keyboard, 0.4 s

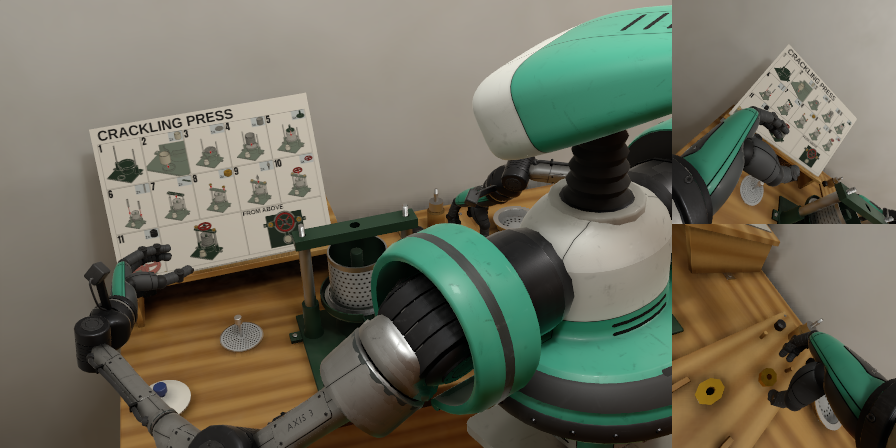R 212 912 1284, 0 100 -1, -60 0 80, 55, tips 15 12 124, 24 82 125, 6 82 125, -10 40 66, -22 39 60. L -325 725 998, 74 15 66, 67 1 -74, 53, tips 14 -13 125, 23 -80 126, 6 -81 126, -10 -40 66, -21 -39 60. Base. Camera 977, -4 56 83, 100 7 0

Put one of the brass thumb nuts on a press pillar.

R> f3 s1 x1 thumb 0 2 0 index 0 -2 0 middle 0 -3 0 L> a3 s1
